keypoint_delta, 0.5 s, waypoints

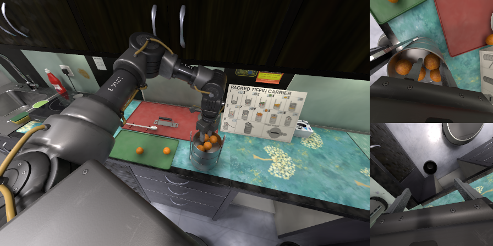R 605 331 -108, 0 100 0, -84 0 54, 110. L 104 508 429, 0 100 0, 75 0 66, 44. Base. Head 33 44. Camera 658, 0 69 72, 100 0 0

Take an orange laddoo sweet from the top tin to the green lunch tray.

R500499500 L500500501493501492507501506 B500500500
